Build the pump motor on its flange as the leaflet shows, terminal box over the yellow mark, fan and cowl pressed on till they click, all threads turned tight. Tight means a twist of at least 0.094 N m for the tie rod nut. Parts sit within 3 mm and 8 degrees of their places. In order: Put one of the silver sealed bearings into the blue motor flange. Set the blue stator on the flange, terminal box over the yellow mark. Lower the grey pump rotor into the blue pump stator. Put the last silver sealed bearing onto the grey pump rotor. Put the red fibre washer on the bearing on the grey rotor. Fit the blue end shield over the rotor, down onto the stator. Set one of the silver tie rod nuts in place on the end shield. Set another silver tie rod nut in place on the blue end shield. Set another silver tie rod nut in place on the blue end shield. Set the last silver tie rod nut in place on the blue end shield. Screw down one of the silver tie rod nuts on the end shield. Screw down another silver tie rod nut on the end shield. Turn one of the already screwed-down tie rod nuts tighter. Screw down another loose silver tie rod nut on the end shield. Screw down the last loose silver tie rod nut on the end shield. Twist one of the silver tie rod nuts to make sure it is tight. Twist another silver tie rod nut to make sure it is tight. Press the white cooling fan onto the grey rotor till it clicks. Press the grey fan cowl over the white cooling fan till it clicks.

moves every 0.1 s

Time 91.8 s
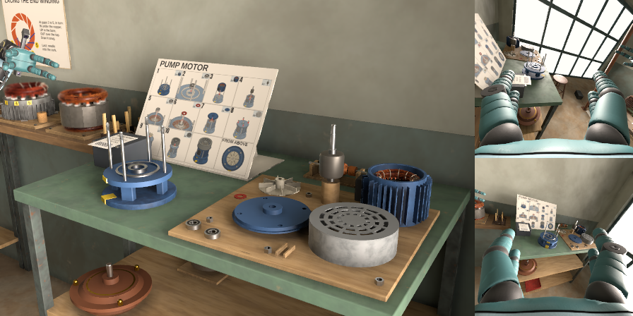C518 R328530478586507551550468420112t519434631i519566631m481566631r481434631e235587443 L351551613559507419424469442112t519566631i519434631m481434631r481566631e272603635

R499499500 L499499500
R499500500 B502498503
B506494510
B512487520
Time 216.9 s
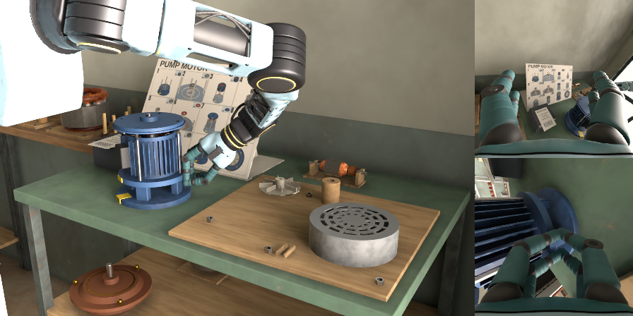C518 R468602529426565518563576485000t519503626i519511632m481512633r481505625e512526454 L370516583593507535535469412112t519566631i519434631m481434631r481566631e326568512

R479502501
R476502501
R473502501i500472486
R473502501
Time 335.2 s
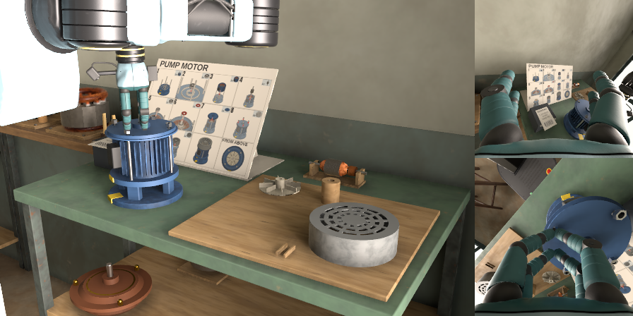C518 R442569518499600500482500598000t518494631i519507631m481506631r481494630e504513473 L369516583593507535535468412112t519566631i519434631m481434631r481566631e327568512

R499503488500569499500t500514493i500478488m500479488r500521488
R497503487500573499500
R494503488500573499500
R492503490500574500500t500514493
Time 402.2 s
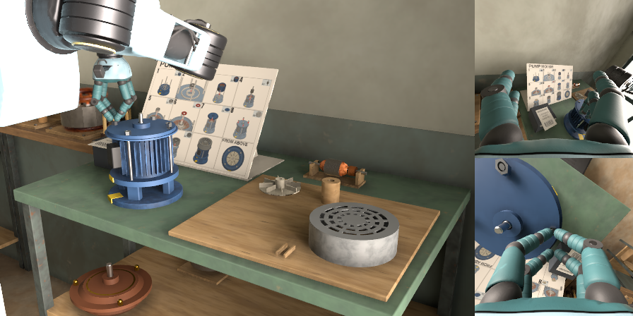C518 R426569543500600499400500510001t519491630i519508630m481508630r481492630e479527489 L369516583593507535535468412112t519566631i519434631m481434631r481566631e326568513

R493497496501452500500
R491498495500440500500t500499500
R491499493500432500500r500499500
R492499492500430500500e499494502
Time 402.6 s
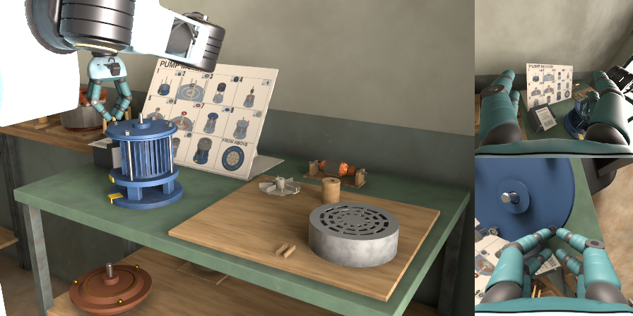C518 R423568542500600500412500452007t518488631i519511631m481511631r481489631e479524491 L369516583593507535535469412112t519566631i519434631m481434631r481566631e326568513

R493500490500429500500e501497500
R495499489500429500500
R498500487500429500500
R500500487500429500500
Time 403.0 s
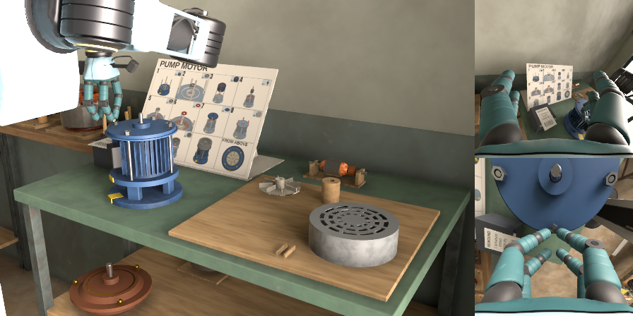C518 R421568538501600500489500401007t518488631i519511631m481511631r481488631e480522490 L369516583593507535535468412112t519566631i519434631m481434631r481566631e326568513

R503500487499429500500
R505499488499429500500
R507499489499429500500
R508499491500429501500
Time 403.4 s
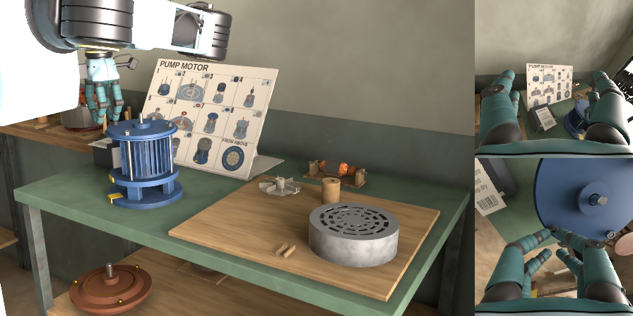C518 R422568535501600500568500426007t518488631i519512631m481511631r481488631e483519489 L369516583593507535535468412112t519566631i519434631m481434631r481566631e327568512

R510500493500429501500
R511500495500429500500
R512499498500429500500
R511499500500429500500
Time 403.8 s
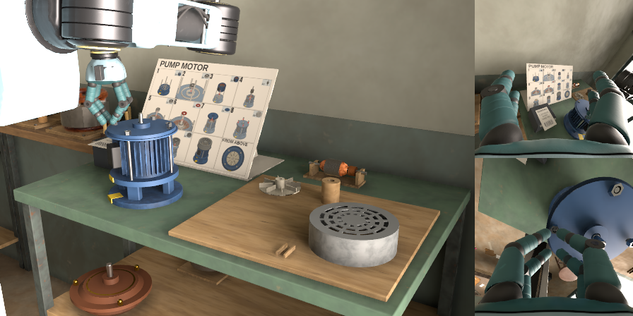C518 R425568533500600500600500503007t518488631i519512631m481511631r481488631e487516488 L369516583593507535535468412112t519566631i519434631m481434631r481566631e326568513

R511500502500429500500
R510500504500429500500
R509499506500429500500
R507499508500429500500
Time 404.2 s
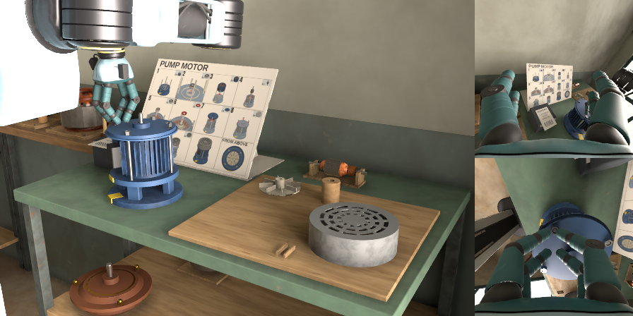C518 R429569535500600500563500577007t518488631i519512631m481511631r481488631e489514487 L369516583593507535535468412112t519566631i519434631m481434631r481566631e326568513

R505500509500429500500
R502501510500430500500
R500502508500439500500
R499503506500451500500
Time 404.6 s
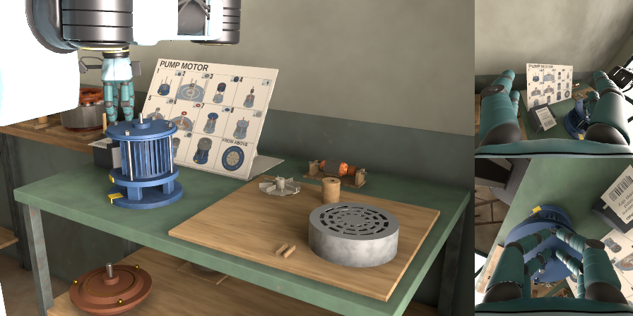C518 R430569538500600500486500599007t518488631i519512631m481511631r481488631e488513488 L369516583593507535535468412112t519566631i519434631m481434631r481566631e326568512

R500503503500470500500
hold
R500500499
R500500498501499500500
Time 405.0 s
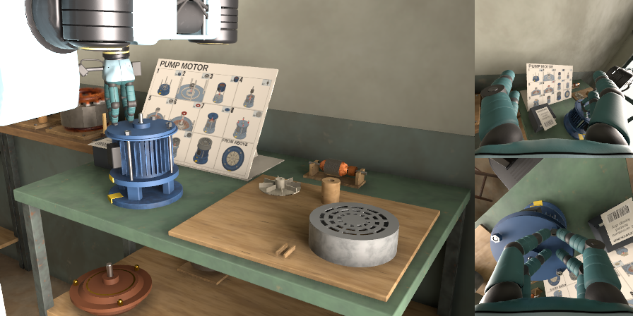C518 R430570540500600500461500592007t518488631i519512631m481511631r481488631e487513488 L369516583593507535535468412112t519566631i519434631m481434631r481566631e326568512

hold
hold
R500500498500503500500t500505500m500495500r500506500
R501502498500507500500e499506500
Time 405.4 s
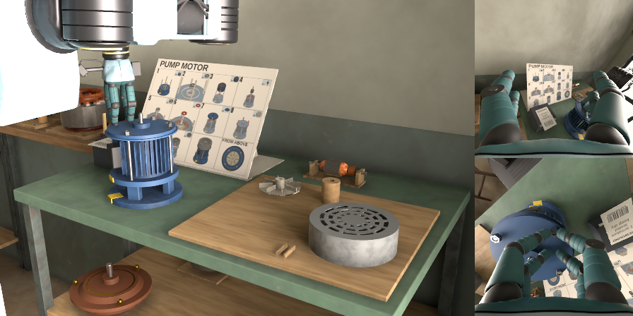C518 R430570539500600500461500592007t518489631i519512631m481510631r481489631e487513488 L369516583593507535535468412112t519566631i519434631m481434631r481566631e326568512

R501503496500517500500t501500500m500495500r500506500
R501504494500528500500t500505498i500492497m500493497r500507497
R501503492500545500500t500506497i500491497m500493496r500507496
R501503490500560500500
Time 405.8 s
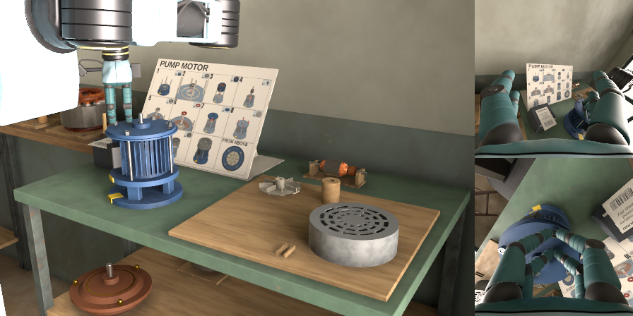C518 R429570538499600500489500599003t519491631i519510630m481506631r481494631e488514488 L369516583593507535535468412112t519566631i519434631m481434631r481566631e327568512

R499503488500570500500
R497504487500574499500t500504499i500494498m500493497r500507497
R495504488499575499500t500504499i500493497m500492496r500508496
R493504489499575500500t500504498i500491496m500490495r500510495
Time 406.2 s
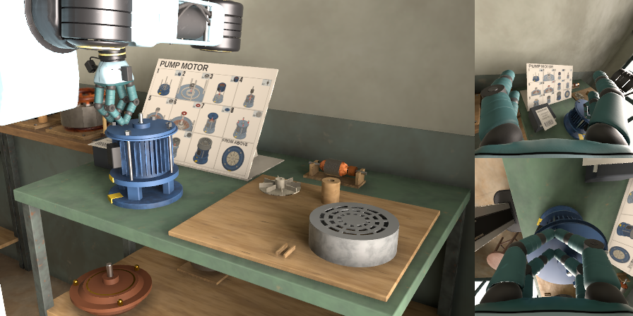C518 R428570535500600501568500573000t519495629i519509630m481506630r481494630e489516487 L369516583593507535535468412112t519566631i519434631m481434631r481566631e327568512

R491504491499574500500
R490504493499574500500t500506498i500488495m500488494r500512494
R489504495499574500500t500506498i500487495m500487494r500513494
R488505497499573500500t500507497i500486494m500486493r500514492e489513504
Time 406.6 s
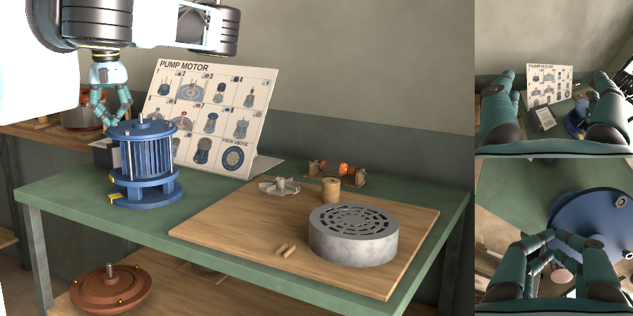C518 R425570534500600501600500494000t519495629i519508629m481506630r481495630e487518488 L369516583593507535535468412112t519566631i519434631m481434631r481566631e327568512

R490505499499564500500t500508497i500485494m500485492r500515492
R492505500498551500500t500509496i500485493m500484491r500516491
R495505499498531501500t499509495i500484492m500482490r500517490
R497505498499515501500t499510494i500482491r500519489
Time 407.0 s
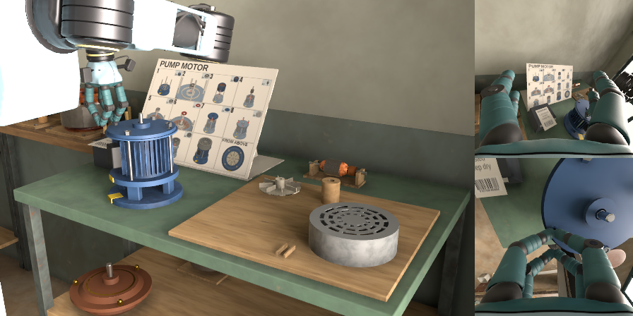C518 R423570535501600501578500437000t519495629i519508629m481506630r481495630e484520489 L369516583593507535535468412112t519566631i519434631m481434631r481566631e327568512

Rt499511495m500480489r500520489
Rt499512494i500481490m500479488r500521488
Rt499513494i500480489m500478487r500522487
R498505497498502501500t499514493i500478488m500477486r500523486
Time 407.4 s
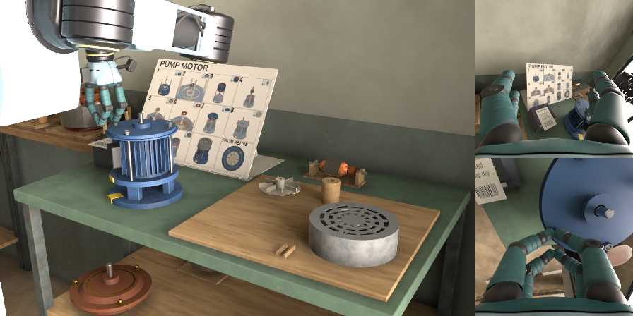C518 R422570535501600501573500432000t519494629i519507629m481505630r481495630e483521489 L369516583593507535535468412112t519566631i519434631m481434631r481566631e326568512

R497506498499512501500i500477487m500476485r500524485
R496506500499524501500t500515492i500476486m500475484r500525484
R495506501499533501500
R495506502499537501500t499517491i500474484m500473482r500527482
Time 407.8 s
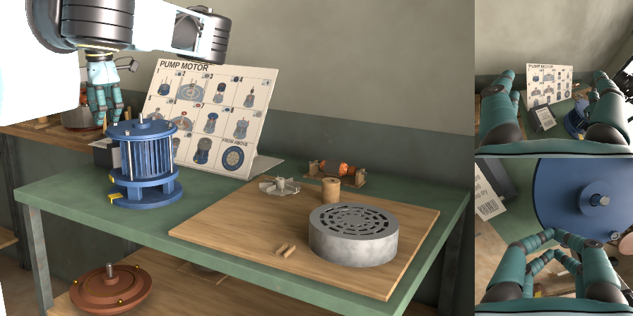C518 R422570536501600501551500414000t519494629i519507629m481505630r481495630e482521489 L369516583593507535535469412112t519566631i519434631m481434631r481566631e326568512

R495506503499538501500
R496506503499538502500t499518490i500472483m500472481r500529480
R497506503499538502500t499519489i500471481m500471479r500529479
R497506503500536502500m500470478r500530478
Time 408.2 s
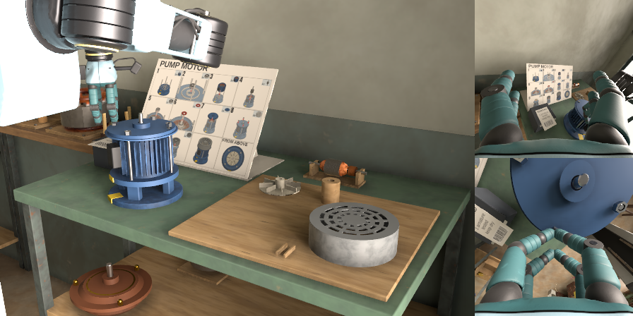C518 R421570537501600500514500401000t519494629i519507629m481505630r481495630e480522490 L369516583593507535535469412112t519566631i519434631m481434631r481566631e326568512

R497506501500526501500t499520488i500470479m500469477r500531477
Rt499521487i500469478m500468476r500532476
hold
hold
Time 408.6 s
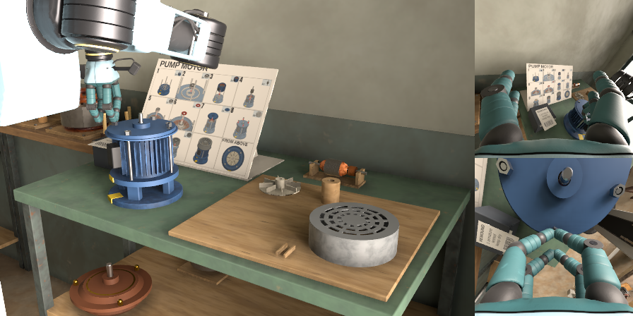C518 R421570538502600500491501400000t519494629i519507629m481505630r481495630e479523490 L370516583593507535535469412112t519566631i519434631m481434631r481566631e326568513

hold
R498506500499512502500
R498506502500523502500
R499506503500532502500e497511498
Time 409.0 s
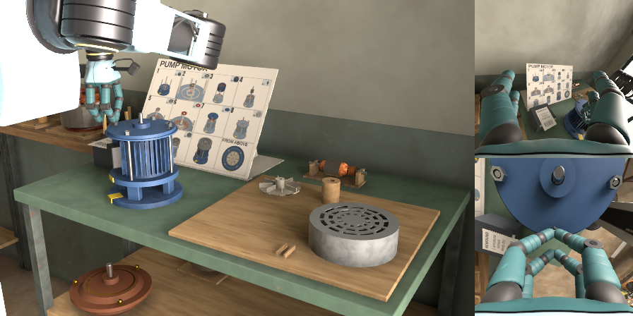C518 R421570539501600500476500403000t519494629i519507629m481505630r481495630e479523491 L369516583593507535535469412112t519566631i519434631m481434631r481566631e326568513

R499506503500533502500
R499506502500524502500
hold
hold
